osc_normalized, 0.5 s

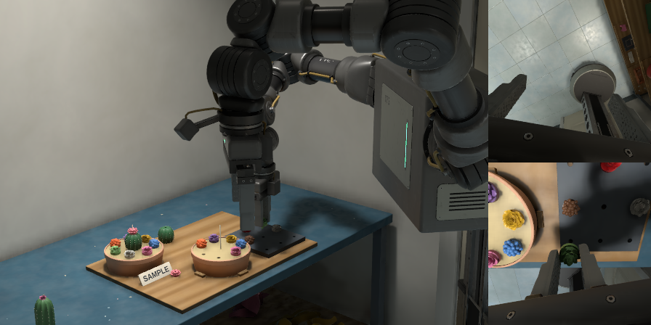R 358 -393 106, 0 0 -100, -59 -81 0, 26. L 487 400 451, 0 0 -100, 0 -100 0, 110. Camera 601 1545 897, -10 -95 -31, -99 11 -2

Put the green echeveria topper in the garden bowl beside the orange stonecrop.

[0.534, 0.292, 0.316, 0.000, 0.000, 0.000, 0.57, 0.000, 0.000, 0.000, 0.000, 0.000, 0.000, -1.00]
